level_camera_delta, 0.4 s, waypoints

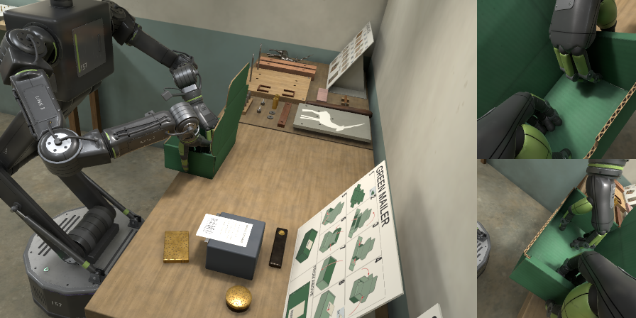R -86 663 975, -3 100 -9, 28 9 95, 25, tips 16 34 122, 21 74 125, 4 75 125, -12 74 121, -27 74 109. L -61 668 1118, -6 100 4, -81 -7 58, 35, tips 15 -22 124, 21 -72 125, 4 -71 125, -12 -73 122, -27 -74 109. Base. Camera 1507, 5 54 84, 99 -10 0

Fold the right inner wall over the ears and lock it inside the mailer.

R501501497505500498475t502526490i500482497m500492498r500494500l500498500 L499511502503499502507t500500500i500489502m500500501l500501500 B500500500
